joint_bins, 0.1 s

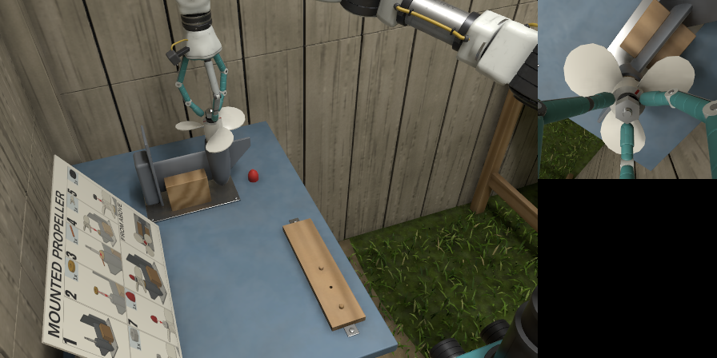R joints 122 63 -112 53 -82 98 -109, 591 -577 1001, 0 0 -100, 13 -99 0, 32, tips 0 -22 200, 19 11 200, -20 11 199. Torso joints 276. Base. Camera 729 330 1583, -21 -72 -66, -95 32 -5

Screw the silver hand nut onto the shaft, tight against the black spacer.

128 128 128 128 128 128 108 33 128 129 128 128 128 128 128 128 128 128 128 128 128
